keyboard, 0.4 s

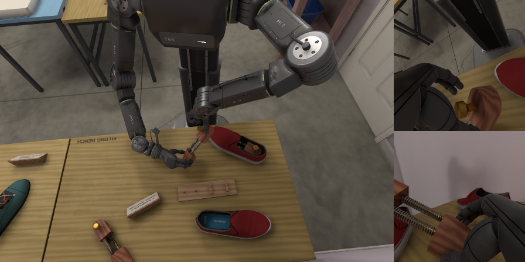R -70 848 358, 84 51 21, 42 -33 -85, 48, tips 12 9 104, 19 69 106, 5 69 105, -9 36 47, -18 35 43. L -8 731 436, 6 94 -34, 44 -33 -84, 58, tips 12 -4 105, 20 -75 105, 5 -75 105, -8 -34 55, -18 -33 50. Base. Camera 918, -3 87 50, 100 4 0

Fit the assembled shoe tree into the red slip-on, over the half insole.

R> d1 x15 L> d1 f1
